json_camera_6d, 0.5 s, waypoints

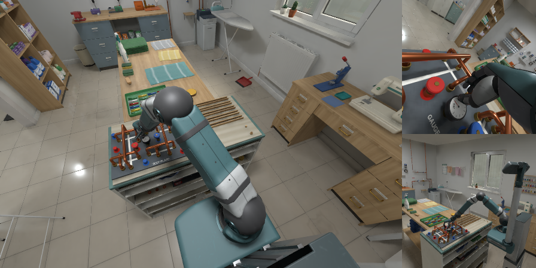R -349 3 893, -9 55 83, -69 -64 34, 17, tips 20 30 125, 24 62 125, 6 62 125. Base. Head -21 51. Camera 792, 0 -63 -78
{"arm": {"position": [-0.349, 0.003, 0.893], "rotation": [-0.716, 0.545, -0.437, -0.692, -0.636, 0.341], "gripper": 0.017, "thumb": [0.020, 0.030, 0.125], "index": [0.024, 0.062, 0.125], "middle": [0.006, 0.062, 0.125]}, "base": [0.000, 0.000, 0.000], "head": [-0.360, 0.896]}

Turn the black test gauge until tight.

{"arm": {"position": [-0.326, 0.003, 0.900], "rotation": [-0.735, 0.530, -0.423, -0.672, -0.654, 0.348], "gripper": 0.017, "thumb": [0.012, 0.030, 0.125], "index": [0.024, 0.062, 0.125], "middle": [0.006, 0.063, 0.125]}, "base": [0.000, 0.000, 0.000], "head": [-0.360, 0.896]}
